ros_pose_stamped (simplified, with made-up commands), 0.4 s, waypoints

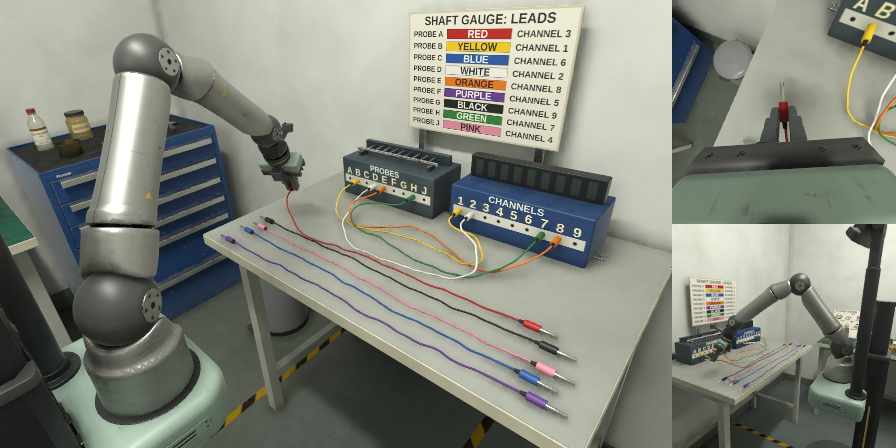R 617 298 91, 44 24 -87, 47 -88 0, 12. Base. Camera -68 -597 557, 60 64 -47, 70 -71 -7
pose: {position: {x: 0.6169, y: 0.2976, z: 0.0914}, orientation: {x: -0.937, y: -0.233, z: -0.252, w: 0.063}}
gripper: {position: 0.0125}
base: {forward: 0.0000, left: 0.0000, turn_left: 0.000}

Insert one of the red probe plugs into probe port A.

pose: {position: {x: 0.6748, y: 0.2579, z: 0.0830}, orientation: {x: -0.966, y: -0.004, z: -0.258, w: 0.000}}
gripper: {position: 0.0001}
base: {forward: 0.0001, left: 0.0000, turn_left: 0.000}
